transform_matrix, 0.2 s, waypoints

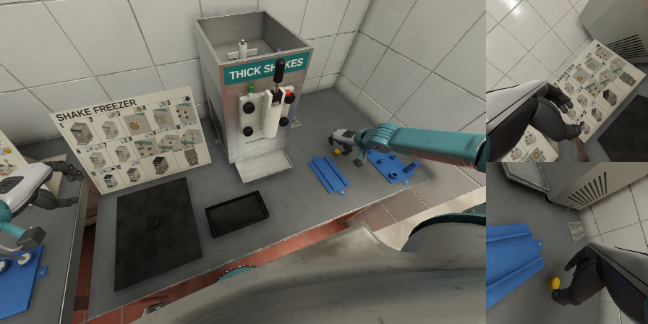R 443 -557 765, 9 -33 -94, 97 26 0, 28, tips 15 17 124, 15 77 125, 6 43 74. L 449 278 968, 31 -5 -95, -94 16 -31, 36, tips 16 -21 124, 24 -72 125, 6 -72 125. Base. Camera 139 -25 1343, 53 -20 -82, -35 -94 0
right matrix: -0.244 0.966 0.089 0.443 0.907 0.260 -0.333 -0.557 -0.345 0.000 -0.939 0.765; gripper: 0.028; thumb: 0.015 0.017 0.124; index: 0.015 0.077 0.125; middle: 0.006 0.043 0.074
left matrix: -0.172 -0.936 0.306 0.449 -0.985 0.163 -0.054 0.278 0.000 -0.311 -0.951 0.968; gripper: 0.036; thumb: 0.016 -0.021 0.124; index: 0.024 -0.072 0.125; middle: 0.006 -0.072 0.125
base: 0.000 0.000 0.000

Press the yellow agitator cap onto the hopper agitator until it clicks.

right matrix: -0.243 0.966 0.091 0.445 0.906 0.259 -0.333 -0.564 -0.345 0.002 -0.938 0.745; gripper: 0.024; thumb: 0.016 0.023 0.124; index: 0.016 0.070 0.125; middle: 0.006 0.044 0.073
left matrix: -0.172 -0.936 0.306 0.449 -0.985 0.163 -0.053 0.278 0.000 -0.311 -0.950 0.968
